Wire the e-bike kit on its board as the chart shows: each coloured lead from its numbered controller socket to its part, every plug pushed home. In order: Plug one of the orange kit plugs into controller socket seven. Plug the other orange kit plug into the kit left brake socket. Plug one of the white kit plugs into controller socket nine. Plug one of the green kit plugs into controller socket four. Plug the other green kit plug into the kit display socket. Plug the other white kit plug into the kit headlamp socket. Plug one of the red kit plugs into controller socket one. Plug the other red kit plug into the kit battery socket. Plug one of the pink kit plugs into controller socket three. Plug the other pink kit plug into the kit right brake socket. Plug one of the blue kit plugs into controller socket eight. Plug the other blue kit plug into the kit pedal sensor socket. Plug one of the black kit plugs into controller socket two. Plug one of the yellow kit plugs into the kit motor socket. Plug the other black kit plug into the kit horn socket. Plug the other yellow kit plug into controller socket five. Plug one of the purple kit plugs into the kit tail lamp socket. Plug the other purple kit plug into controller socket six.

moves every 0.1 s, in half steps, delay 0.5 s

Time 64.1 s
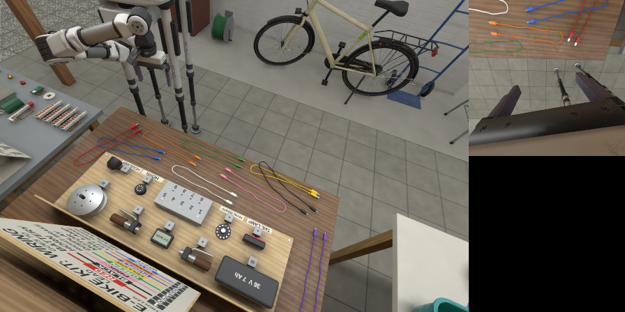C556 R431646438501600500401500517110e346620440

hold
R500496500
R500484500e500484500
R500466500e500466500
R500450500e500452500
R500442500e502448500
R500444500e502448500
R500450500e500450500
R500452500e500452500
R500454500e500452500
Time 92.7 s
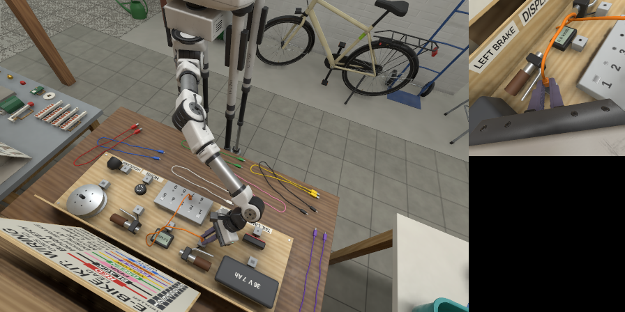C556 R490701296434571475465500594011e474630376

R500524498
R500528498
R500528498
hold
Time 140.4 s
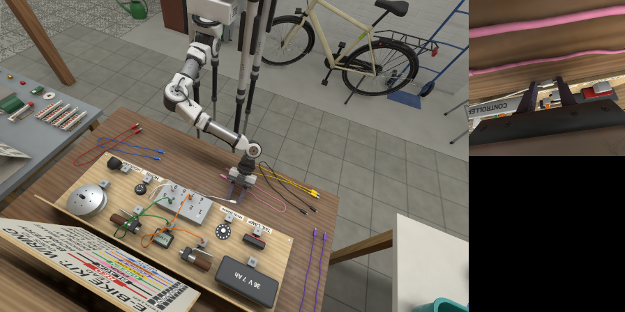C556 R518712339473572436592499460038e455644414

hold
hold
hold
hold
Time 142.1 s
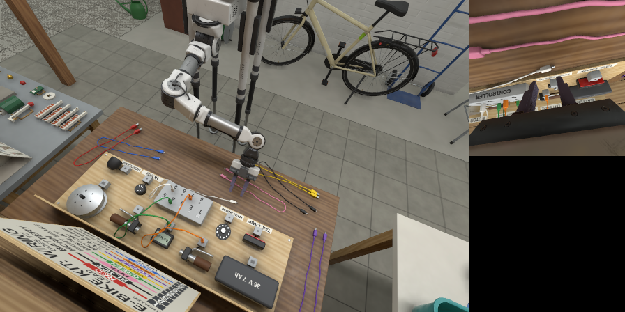C556 R520697342473572436592500461037e454636414

R486470499521446498500
R482474498518446500500
R473480500514444501500
R471486502510442502500
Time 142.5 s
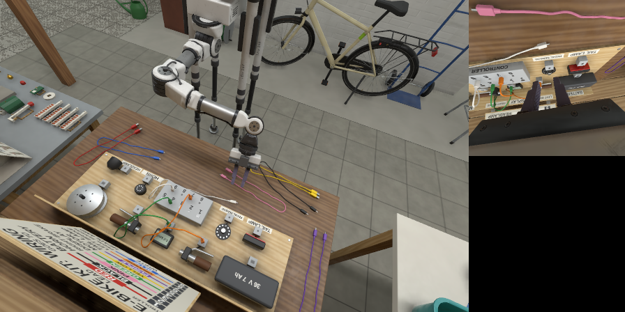C556 R519679342488578439598500481027e444626418

R467496503504442501500
R466504505498442500500
R466512505493442494500
R472518506490442492500
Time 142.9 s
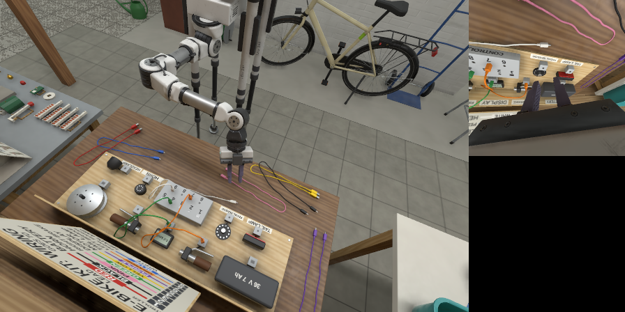C556 R515674342509586449598500518027e434624423

R476526505488444489500
R483530504487446487500
R485536505485446482500
R489544506488450481500
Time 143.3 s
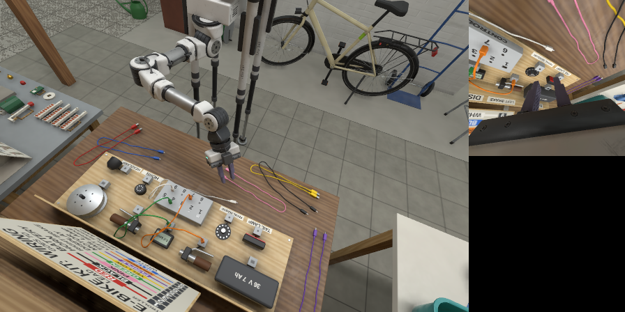C556 R509674343529585456583500556027e424630430

R491564504491462484500
R493582503494476489500
R498580502497488495500
R500562502
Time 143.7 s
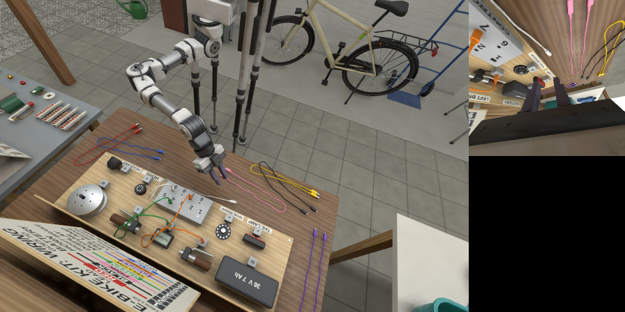C556 R504679344552577464556500583027e418643436

R502532500
R498514500
hold
hold
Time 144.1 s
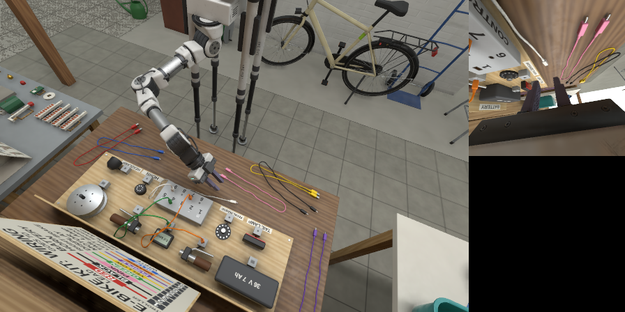C556 R503693344565571472539500592027e419658439

hold
R516502493503494503500
R534508483507488508500
R557518474509482516500
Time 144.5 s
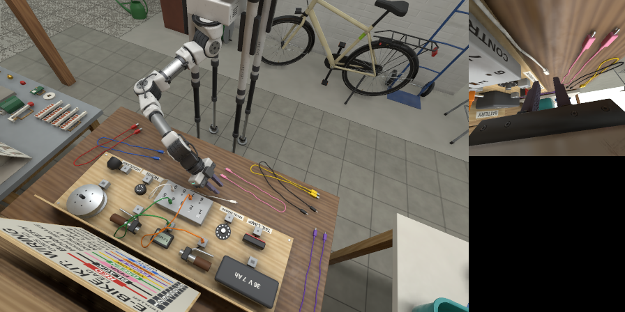C556 R503698344565571472539500592027e419660439

R567526468508480520500
R559540472506482520500
R544552479503486515500
R523548489
R509534496
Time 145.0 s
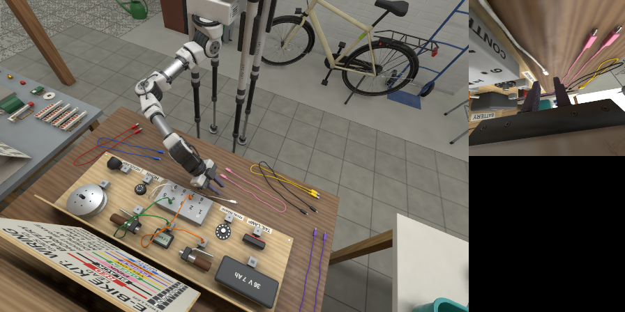C556 R507699342564574478534498594027e426657432

R500522500
R500516500
R498510500
hold
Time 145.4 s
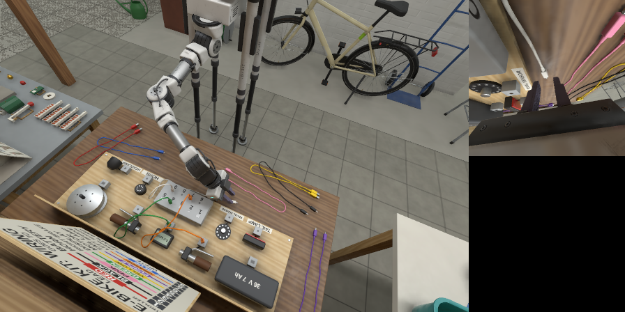C556 R518708337557582488523498597027e440656422

R500502500500500500473
hold
hold
hold
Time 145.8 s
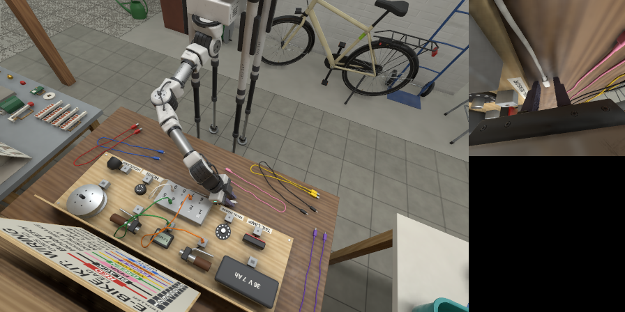C556 R519712337557582488523498597027e440658423

hold
hold
hold
hold
R500476500
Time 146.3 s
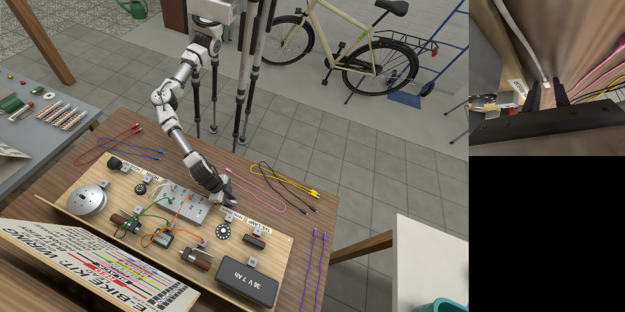C556 R519712337557581488523499597012e440658423

R500446500498500502500
R500404498
R500380498498500500500
R498366498
R492368500502498502500
R470378508505488515500
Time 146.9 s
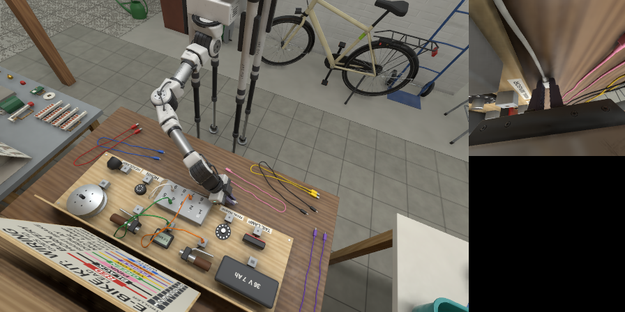C556 R519709337557582488523499597011e439655423

R443392516506478530500
R411426523505470542500
R387460530504466548500
R369488534503466550500
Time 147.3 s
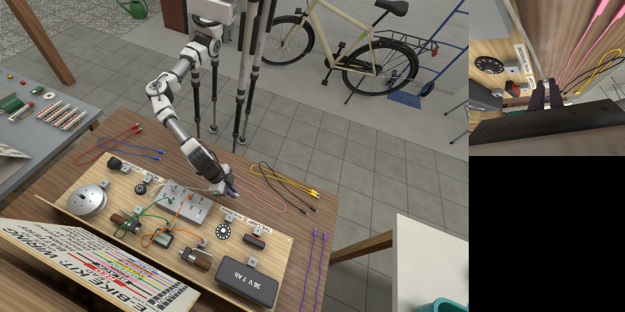C556 R518686337556582487523500597011e437642421

R365500536501466549500
R363506535497466551500
R363508537495464550500
R361508537491464551500
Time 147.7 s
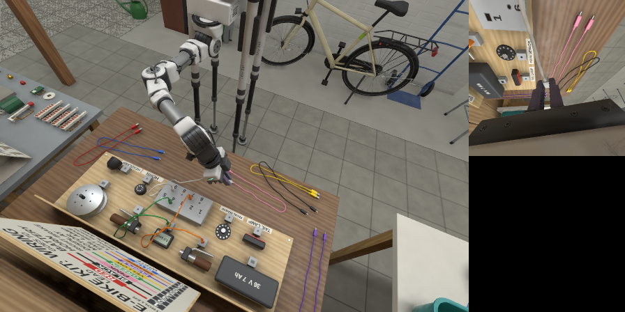C556 R505667340539592496507501600011e438626421

R361506537489466549500
R363506537485466548500e432470567
R363506535484466546500e430476575
R366512534480466543500
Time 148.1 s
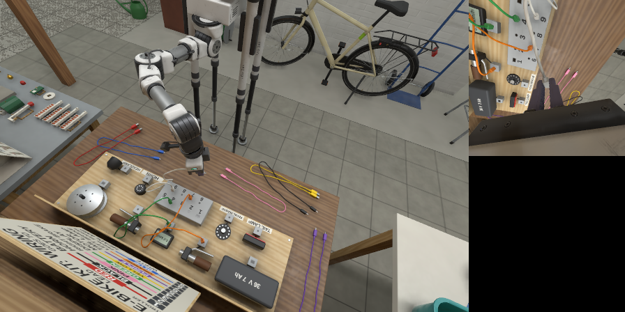C556 R479666347506600500483501599011e430618427

R370520533479466540500
R374534533475466539500
R380546531473468537500
R387560528472468535500
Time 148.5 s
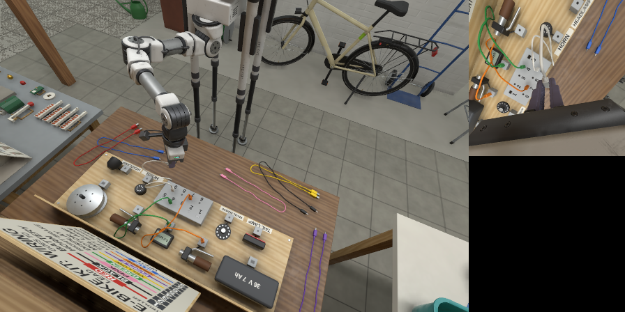C556 R452668355474596488460500592011e416612440

R396568524473468531500e449540591
R413576522474472527500
R431576517477478521500
R457570511485486513500
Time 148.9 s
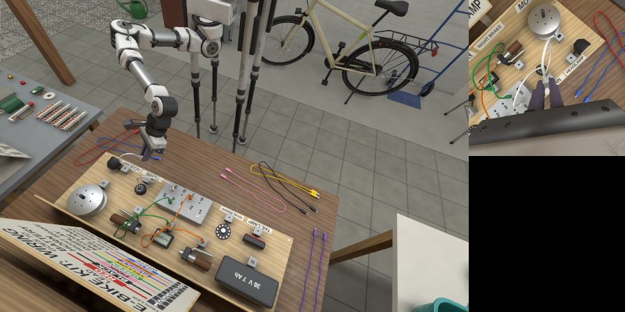C556 R425673361454582465440500580011e403610460

R478558505
R494534501498498502500
hold
hold
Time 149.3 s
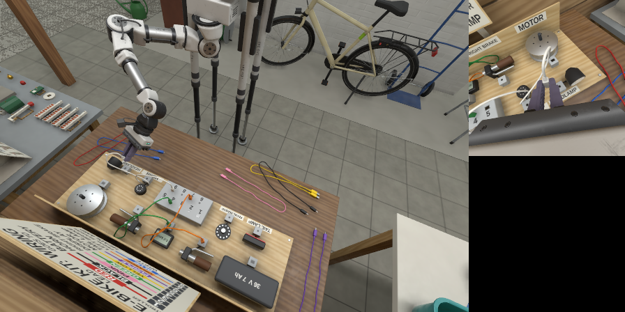C556 R406686366448562442425500566011e394619476

hold
R500500500
hold
R505506505498502498500
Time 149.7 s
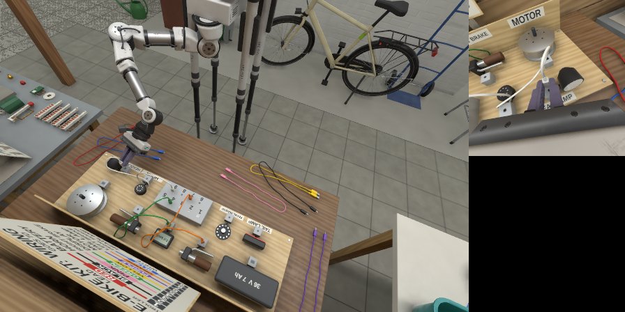C556 R401696366449557436422500563011e393625478

R508510508497502497500
R505512505
R500510498
R495510495
R495508493
R495506495
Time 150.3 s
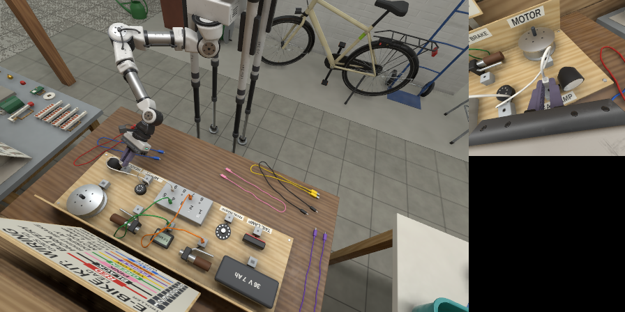C556 R402697367448557436423501563011e393626478

R497506495
R498508500
R502510500
R502512502
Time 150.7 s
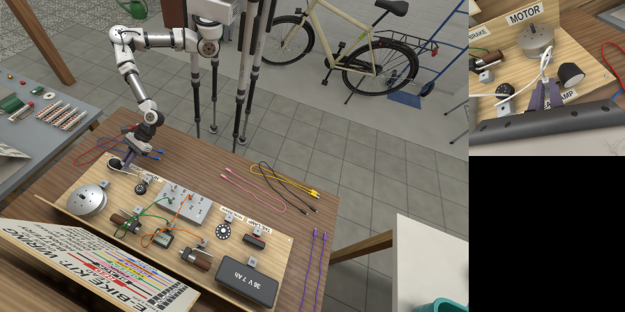C556 R402699367449557436423502563011e393628478

R502514502
R500514500
hold
hold
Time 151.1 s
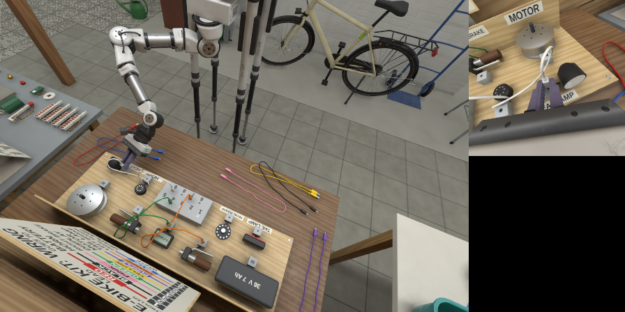C556 R401700366448556436423502563011e393629477

R500512500
R500516500
R500522500
R500528500
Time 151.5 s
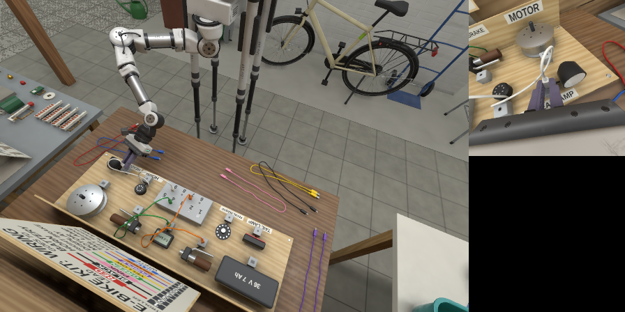C556 R402700367448556435423502563011e393629477

R500528500
hold
hold
R500512500
R500506500505500497510
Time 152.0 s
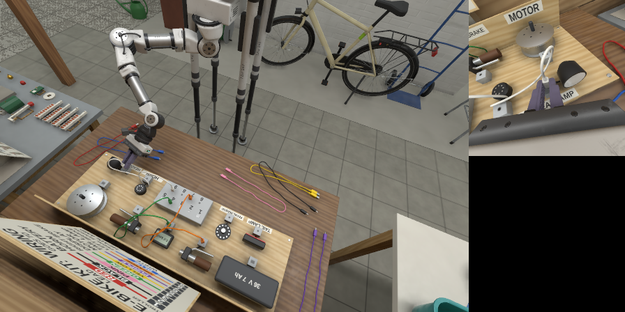C556 R402701367448555435423502564011e393631477

R500504500505500497508
hold
hold
hold
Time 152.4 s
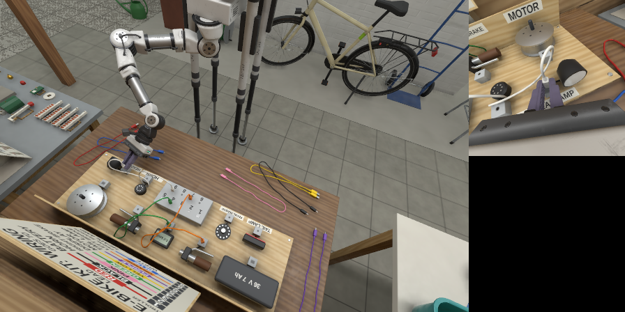C556 R402702367448555435423502564011e393631477

hold
R503498503500500500500
R510484512499500504500
R518464522499500506500
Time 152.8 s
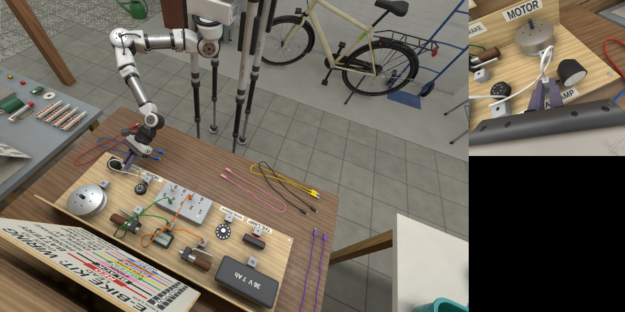C556 R402702367448557436423502564021e393630477

R524436530
R526414530
R521398525
R515396518
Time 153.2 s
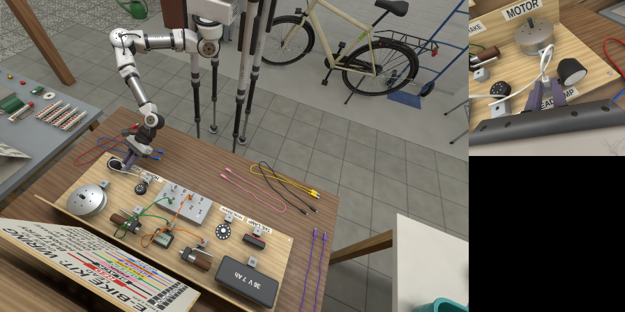C556 R402701368448557436423501564019e393629477

R508398510e508438528
R505408505500502500511e509446523
R503426503
R502446500
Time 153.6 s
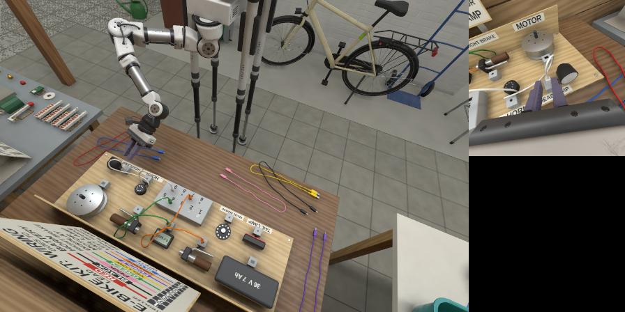C556 R407686373447555436423500563019e393618482

R500472500
R498488498
hold
hold
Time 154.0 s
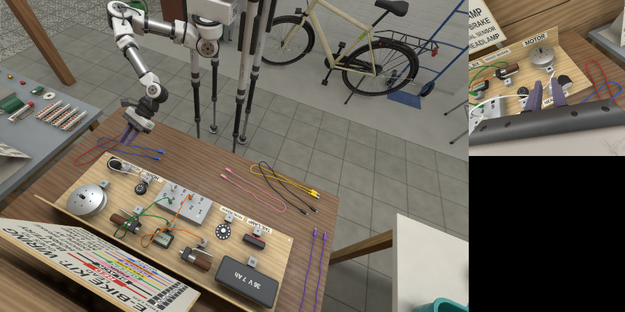C556 R409667375447555436423500564024e395606487

hold
hold
hold
B504500500
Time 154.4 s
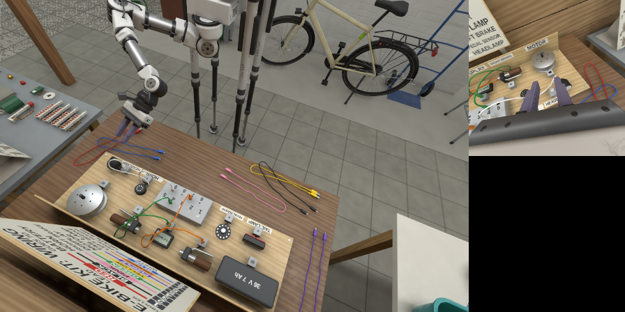C556 R408663375447555436423500564030e396604488

B516500500
B532500500
B547500500
B556500500
B559500500
B556501500
B548501500
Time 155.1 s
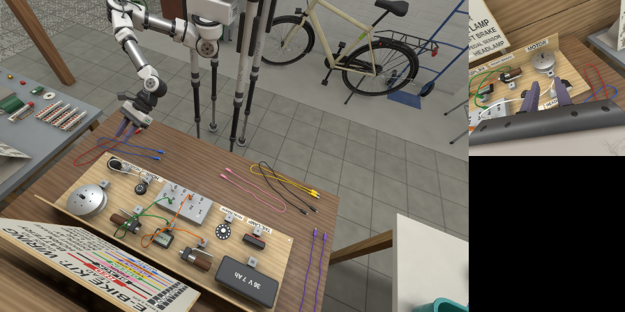C556 R407662372447555436423500564030e393604483

B534500500
B517500500
hold
hold
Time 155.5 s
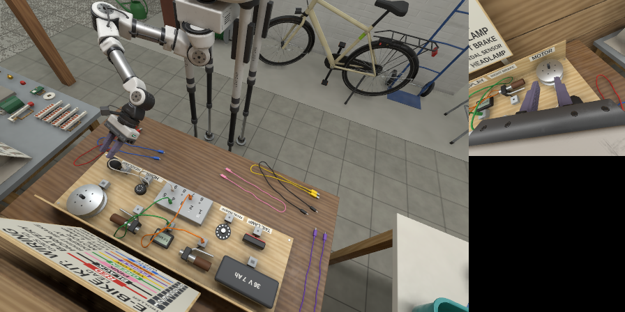C556 R398663351447555436423500564030e384604462

hold
hold
hold
hold
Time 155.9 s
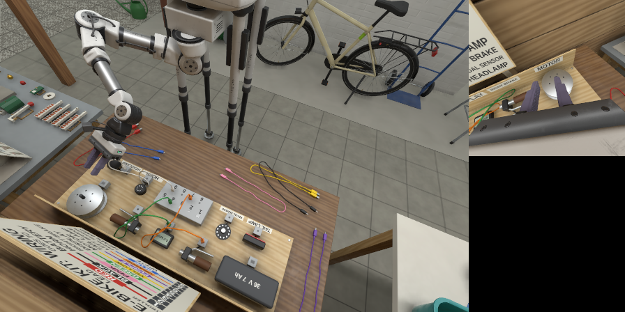C556 R393664340447556436423500564030e381604453

R499488522505500495500e492514525
R496476546515502489500e489512551
R490462572528504477500e491510570
R489456586538504467500e500490572
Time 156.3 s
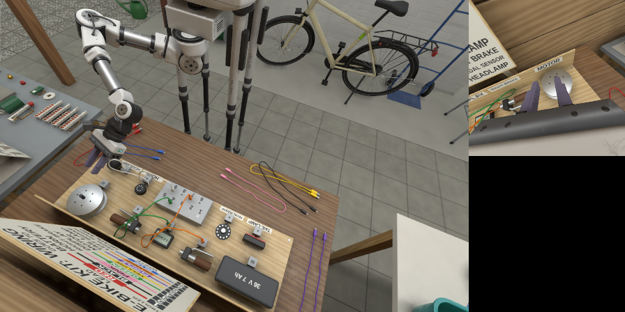C556 R394663341447555436423500564030e381604453

R489456594544504461500e507478569
R490460598546506459500e512472556
R490468600546506459500e510480545
R490476600546504459500e507492534
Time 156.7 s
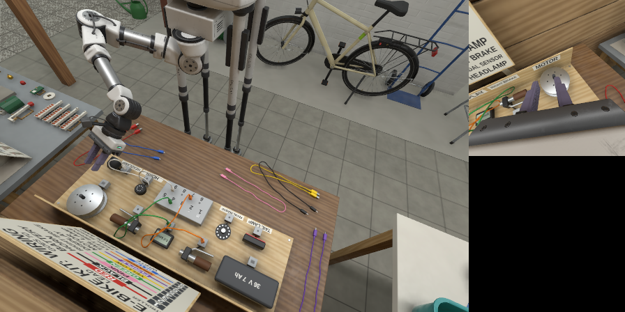C556 R393660347449562440424500564030e379606462

R490494598546504457500
R491514596546506457500
R491538588546506457500
R490556580546504457500e493518496
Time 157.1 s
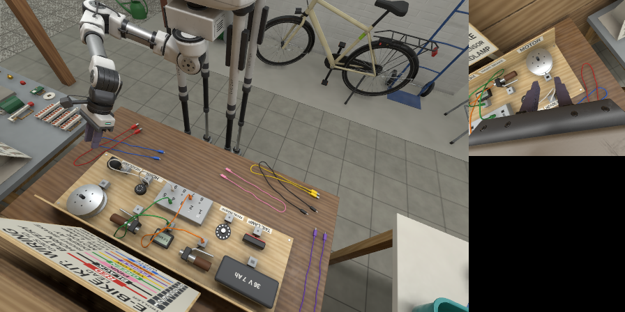C556 R391652366468587464425500567030e381602474

R491570570546504457500e489526485
R490576561546506459500e485538474
R492584554544504459500e486538462
R491586549542504458500e489530457
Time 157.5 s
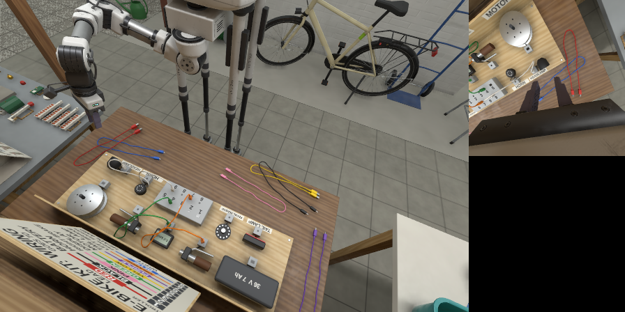C556 R390652385494600493427501569030e381604479

R492586545542504458500e491530449
R492586543542506458500e491536441
R493586539540504460500e493538437
R492580535534504467500e495544441
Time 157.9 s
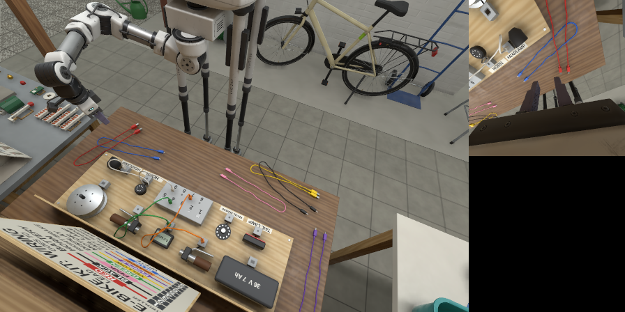C556 R388666398524594523429500571030e378611474

R494570525521502478500e495550460
R497558516510500490500e497540479
R500534508
hold
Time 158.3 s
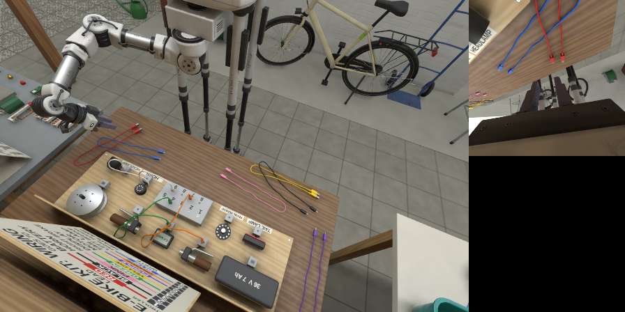C556 R386683407550572547431500573030e376617463

R500500500
R498500500500500500500
hold
hold
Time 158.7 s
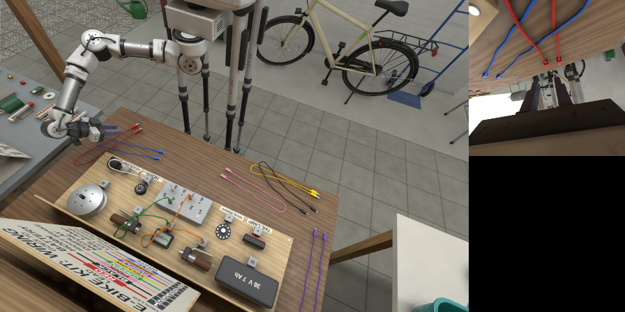C556 R385697412560557556432500573030e376625458

R514504511500498500500
R529508527498494500500
R545518545498492500500
R554526551500490500500
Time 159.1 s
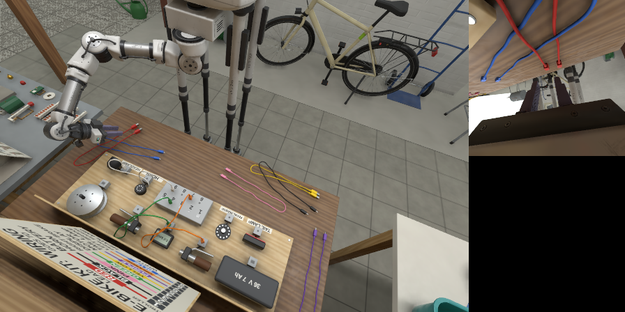C556 R385697412560557556432500573030e376625458

R551542546500492500500
R536554533500494500500
R518550518
R507534506e499512494
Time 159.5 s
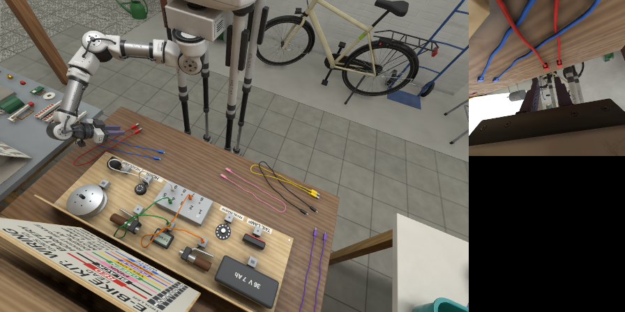C556 R389698415559558557430501572030e375625462

R500522500e500506492
R500516500
hold
hold
